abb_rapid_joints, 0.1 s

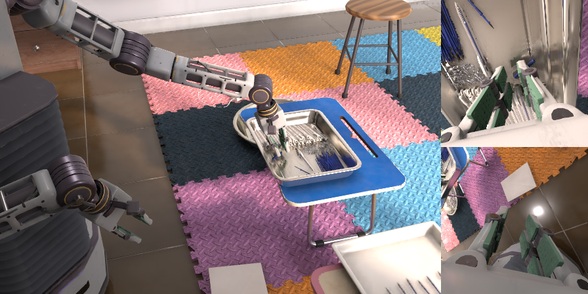R joints 39 27 -58 102 61 -71 -118, 509 53 498, 6 53 -85, -9 -84 -53, 32. L joints 20 43 -2 45 36 -58 -68, 531 743 305, 21 21 -95, -64 -71 -30, 20. Torso joints 15. Camera 1121 -551 1252, -45 70 -56, 86 52 -3
T_ROB_R: MoveAbsJ [38.9,26.9,-57.7,101.5,61.2,-71.1,-117.6], vmax, fine, tool0;
T_ROB_R: g_MoveTo 31.9;
T_ROB_L: MoveAbsJ [19.7,42.8,-2.3,45.4,36.4,-58.1,-67.9], vmax, fine, tool0;
T_ROB_L: g_MoveTo 20.2;
Set_torso [15.4];

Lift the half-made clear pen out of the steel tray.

T_ROB_L: MoveAbsJ [20.2,42.6,-2.5,44.7,36.2,-57.7,-68.1], vmax, fine, tool0;
